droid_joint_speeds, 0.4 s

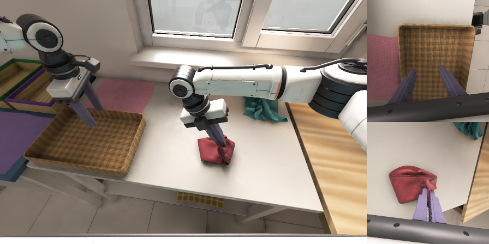R joints 83 11 -99 85 84 -110 89, 417 -128 840, -13 -49 -86, -21 -84 51, 5. L joints 110 51 -118 96 101 -77 -48, 486 298 899, 0 1 -100, -100 -3 0, 60. Torso joints 336. Base. Head 0 52. Camera 145 0 1297, 61 0 -79, 0 -100 0

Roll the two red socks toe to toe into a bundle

[0.06, -0.90, -0.66, -1.06, 0.33, 0.12, -0.35, 0.78, 0.00, 0.00, 0.00, 0.00, 0.00, 0.00, 0.00, 0.53, -0.001, 0.000, 0.000, 0.000, 0.00, 0.00]
